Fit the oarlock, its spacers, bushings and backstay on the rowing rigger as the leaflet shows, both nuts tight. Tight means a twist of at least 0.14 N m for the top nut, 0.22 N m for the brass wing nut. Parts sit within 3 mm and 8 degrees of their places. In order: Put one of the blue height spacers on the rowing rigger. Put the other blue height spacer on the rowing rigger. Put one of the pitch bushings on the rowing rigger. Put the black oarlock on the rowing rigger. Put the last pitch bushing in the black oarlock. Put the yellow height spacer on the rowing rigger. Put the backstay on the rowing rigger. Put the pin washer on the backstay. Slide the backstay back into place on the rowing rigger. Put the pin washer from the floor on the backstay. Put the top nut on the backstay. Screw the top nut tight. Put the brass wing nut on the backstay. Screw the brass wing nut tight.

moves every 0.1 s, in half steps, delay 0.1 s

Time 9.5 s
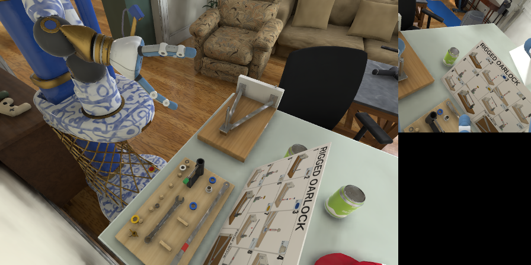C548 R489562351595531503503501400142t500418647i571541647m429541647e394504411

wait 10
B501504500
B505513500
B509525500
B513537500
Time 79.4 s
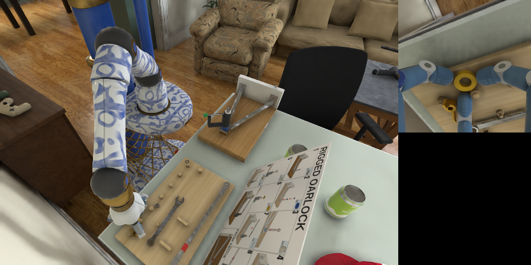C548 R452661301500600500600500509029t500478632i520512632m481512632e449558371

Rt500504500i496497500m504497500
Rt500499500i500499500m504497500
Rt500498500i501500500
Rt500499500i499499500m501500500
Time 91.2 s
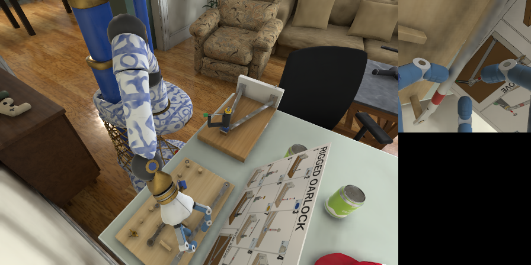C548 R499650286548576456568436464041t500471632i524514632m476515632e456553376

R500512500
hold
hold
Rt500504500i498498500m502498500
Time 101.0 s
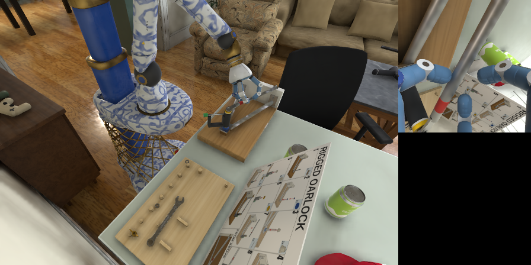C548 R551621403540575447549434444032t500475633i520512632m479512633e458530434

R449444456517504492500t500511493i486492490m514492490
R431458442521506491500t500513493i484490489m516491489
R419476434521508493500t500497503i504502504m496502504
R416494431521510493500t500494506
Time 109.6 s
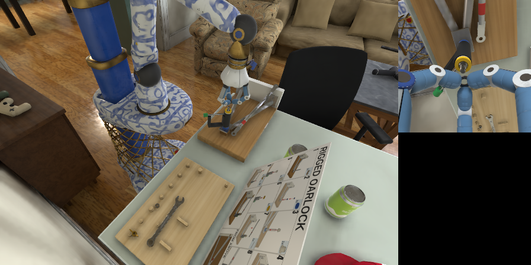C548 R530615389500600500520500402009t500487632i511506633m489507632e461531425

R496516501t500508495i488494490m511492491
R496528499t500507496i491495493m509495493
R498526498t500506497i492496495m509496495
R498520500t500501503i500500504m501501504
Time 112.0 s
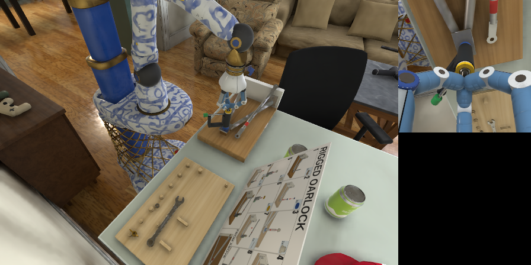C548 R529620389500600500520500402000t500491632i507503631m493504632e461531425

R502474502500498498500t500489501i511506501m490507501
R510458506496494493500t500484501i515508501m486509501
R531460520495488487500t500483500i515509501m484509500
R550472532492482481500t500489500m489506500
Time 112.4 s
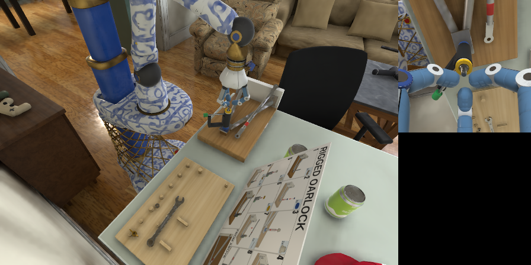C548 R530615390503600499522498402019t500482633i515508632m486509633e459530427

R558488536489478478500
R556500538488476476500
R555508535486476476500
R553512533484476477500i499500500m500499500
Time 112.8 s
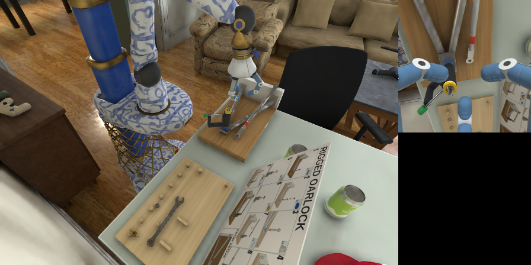C548 R544612398521597492537484409042t500471633i526514633m475515633e458530430

R548518532484478475500t500501500
R548524532484478475500
R548530530482478477500
R548538530481480478500
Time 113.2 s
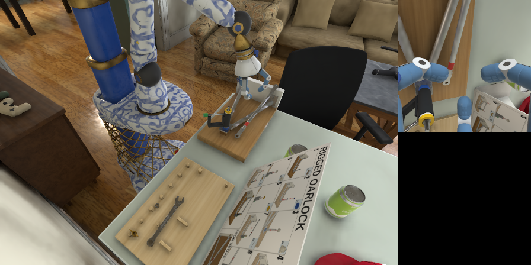C548 R556616405539591485548466419041t500472633i525514633m475514633e458530431

R544550529479480478500
R537558526481482480500
R525556519486486485500
R511546512491490490500
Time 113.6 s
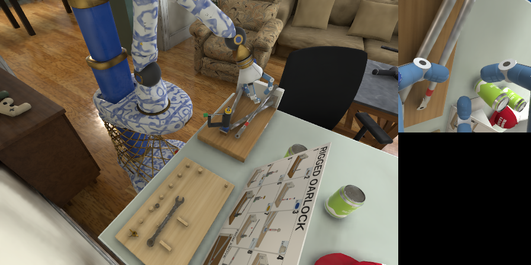C548 R565625410553582479552449431041t500472633i525514633m475514633e463531429

R503526505
hold
hold
hold
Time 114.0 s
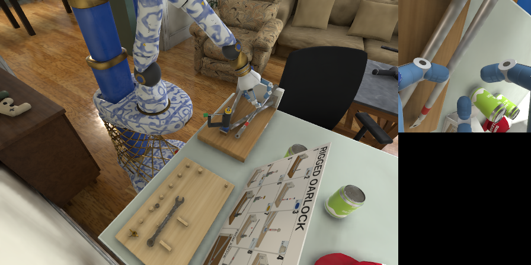C548 R567632411557579479553445435041t500472633i525514633m475514633e467532429

R502510498
R503520497
R505524497
R505524497
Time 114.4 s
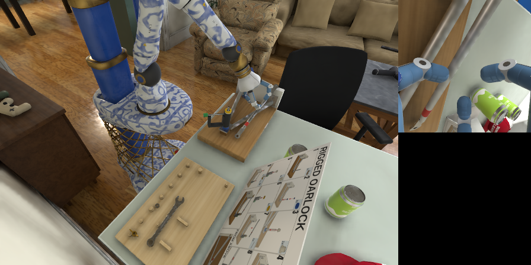C548 R567634411557579479553445435041t500472633i525514633m475514633e470532428

R507526496
R511524495
R509518496
R506508499
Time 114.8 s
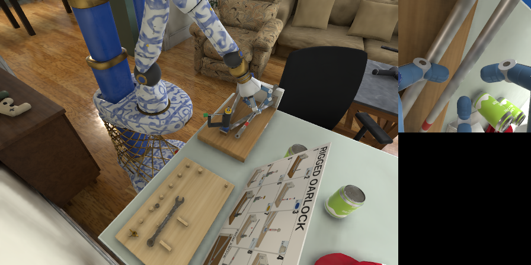C548 R569639410557579479553445435041t500472633i525514633m475514633e475534428

R502502500
hold
hold
Rt500503500i497498500m503499500
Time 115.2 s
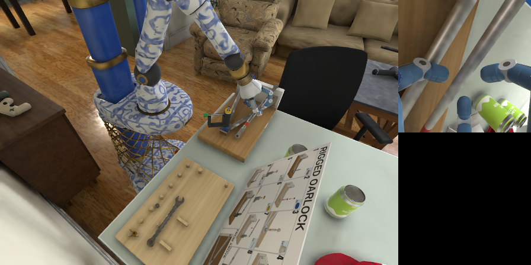C548 R570641410557579479553445435041t500472633i524514633m475514633e476534428

Rt500505500i495497500m505498500
hold
Rt500504500i495497500m505498500
Rt500503500i495497500m504497500
Rt500503500i495497500m504497500
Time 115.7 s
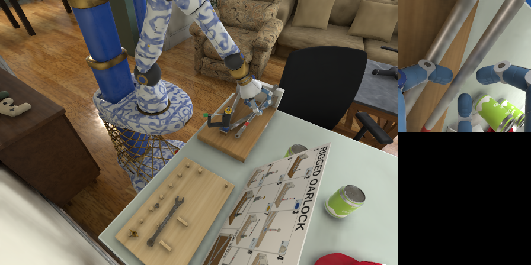C548 R570641410557579479553445435031t500477633i520511633m480512633e476534428

Rt500503500i495497500m504497500
Rt500504500i495497500m505498500
Rt500504500i495497500m505498500
Rt500505500i495497500m505497500
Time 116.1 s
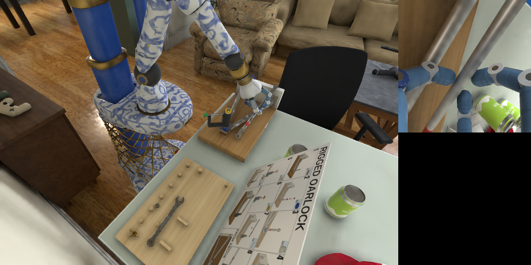C548 R570641410557579479553445435019t500481633i514508633m485509633e476534428

Rt500499499i500500499m505497500
Rm505497500
Rm505496499
Rm505496499
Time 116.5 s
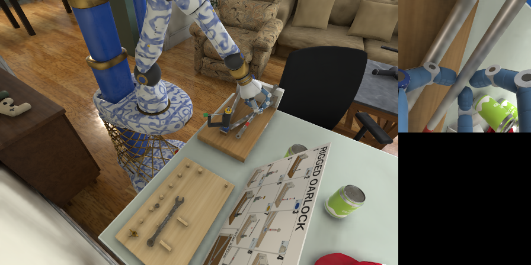C548 R570641410557579479553445435015t500480633i512507633m490507634e476534428

Rm505496499
Rm505496499
Rt500508496i492495495m508495493
Rt500514492i485491488m514491485
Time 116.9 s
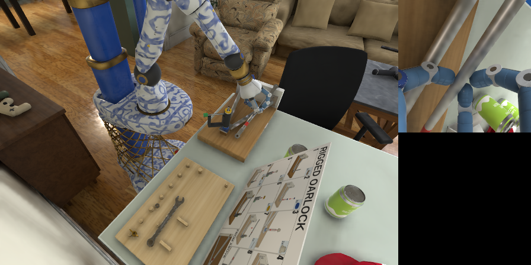C548 R570641410557579479553445435013t500479633i513508632m493505634e476534428

Rt500518488i480488482m518488478
Rt500516490i484490486m517488482
Rt500516490i484490486
Rm516488485
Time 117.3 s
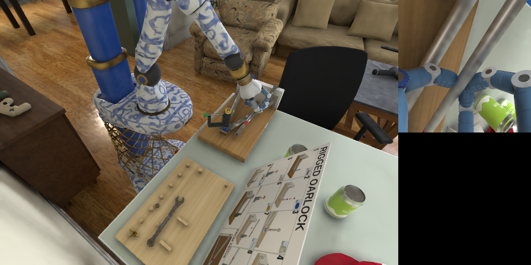C548 R570641410557579479553445435006t500482631i508505629m496504630e476534428

Rt500516490
R502498500498500500500
R502490498493500504500
R498482498490500509500
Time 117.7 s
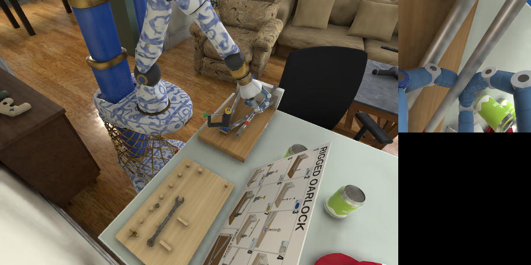C548 R570640409556579477553444437006t500483632i508505630m496504631e476534428

R496478499487500513500
R498478498487500513500
R500478498487500513500i484490485m517488483
R498476498487500513500
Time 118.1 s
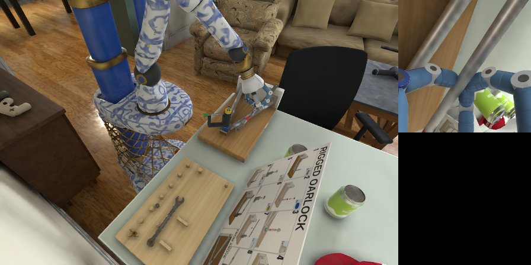C548 R569636409550581470558443442006t500483632i508505630m496504631e475534428

R498478498486500511500
R500478498486500511500
R502476500486500511500
R500478502486502511500
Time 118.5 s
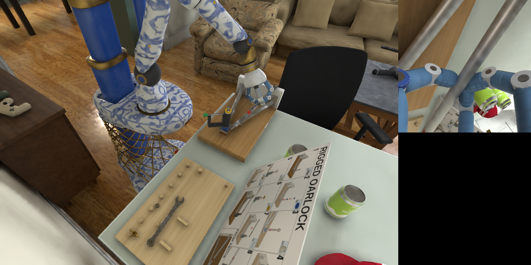C548 R568630408541582461564443448006t500483632i508505630m496504631e475534429

R495480505488506511500
R490484509490510509500
R487488513493514506500
R487494515497518505500
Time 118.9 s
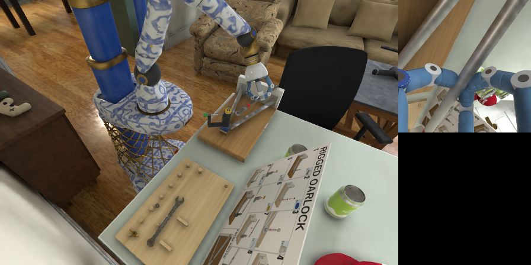C548 R567627410534581453565443449006t500483632i508505630m496504631e476534430

R487498515498518502500
R487498513498516500500
R492498508498510500500
hold
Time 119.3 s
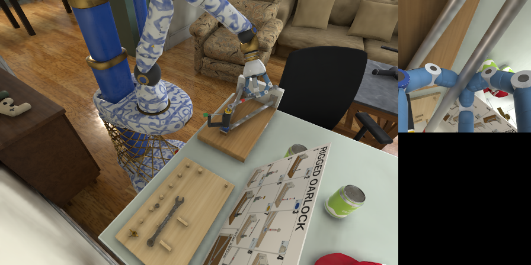C548 R564626413527581448559443442006t500483632i508505630m496504631e478535431

hold
hold
hold
hold
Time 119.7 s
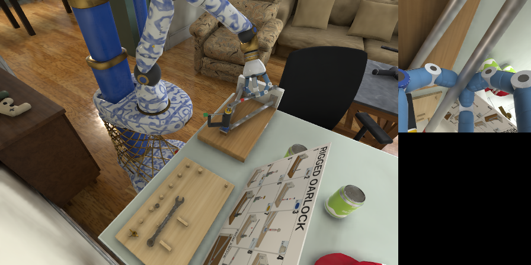C548 R564626413526581448558444442006t500483632i508505630m496504631e479535432

hold
hold
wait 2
R498498500
R498496498502502500500
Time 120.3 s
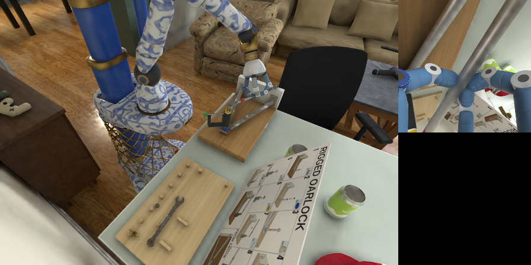C548 R564626413526581448558444442006t500483632i508505630m496504631e478535432

R498498498
R498500500502502498500
R498500500502500498500
R498500500502500498500
